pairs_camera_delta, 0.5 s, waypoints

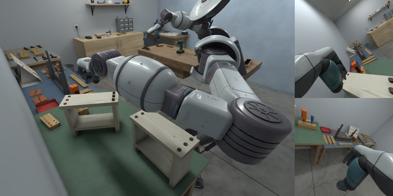R 42 -484 1351, 0 85 53, -100 -3 6, 70, tips 21 13 153, 30 103 155, 6 103 155. L -284 -79 710, -38 59 71, 68 70 -22, 0, tips 29 -54 100, 26 -60 154, 8 -54 93. Base. Camera 646, 0 -85 -53

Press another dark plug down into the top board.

R: position x=+0 y=+1 z=+0 rotation rx=+0.0 ry=+0.0 rz=-0.1 grip=+1 thumb thumb_x=+0 thumb_y=+0 thumb_z=+0 index index_x=+0 index_y=+0 index_z=+0 middle middle_x=+0 middle_y=+0 middle_z=+0 | L: position x=+86 y=+8 z=+20 rotation rx=+0.1 ry=+17.9 rz=+10.4 thumb thumb_x=+0 thumb_y=-1 thumb_z=+0 index index_x=+0 index_y=+1 index_z=+0 middle middle_x=+0 middle_y=+0 middle_z=+0 | base forward=+0 left=+0 turn_left=+0.0
